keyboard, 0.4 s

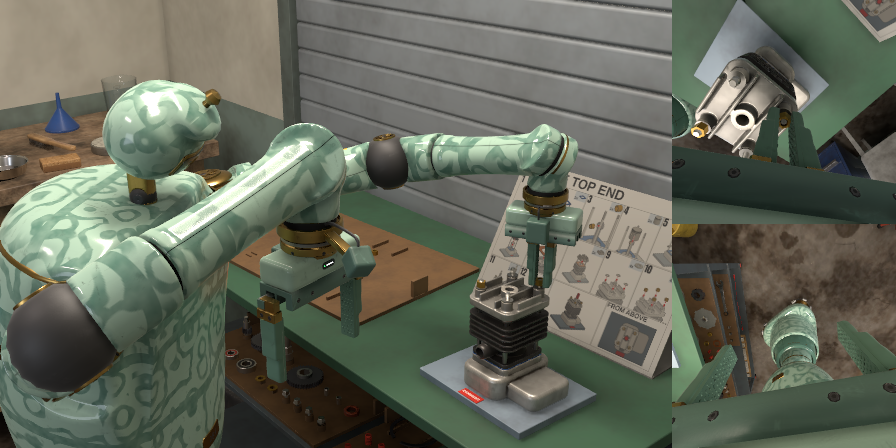R -37 488 840, 0 100 0, -65 0 -76, 110. L 312 624 1274, 0 100 0, 89 0 -46, 12. Base. Camera 833, -1 38 93, 100 3 0

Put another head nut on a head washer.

L> r2 e49 x6
